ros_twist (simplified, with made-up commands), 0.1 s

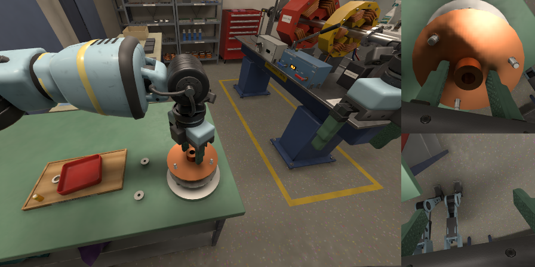R 376 -300 231, -1 0 -100, 0 -100 0, 110. L 443 13 123, -1 0 -100, -76 -65 0, 48. Base. Camera 188 -3 451, 71 -2 -70, -3 -100 0

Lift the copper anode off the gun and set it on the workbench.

right_twist: {linear: {x: 0.000, y: 0.000, z: 0.000}, angular: {x: 0.00, y: 0.00, z: 0.00}}
right_gripper: {position: 0.110}
left_twist: {linear: {x: 0.000, y: 0.000, z: 0.000}, angular: {x: 0.00, y: 0.00, z: 0.00}}
left_gripper: {position: 0.048}
cmd_vel: {linear: {x: 0.000, y: 0.000}, angular: {z: 0.00}}
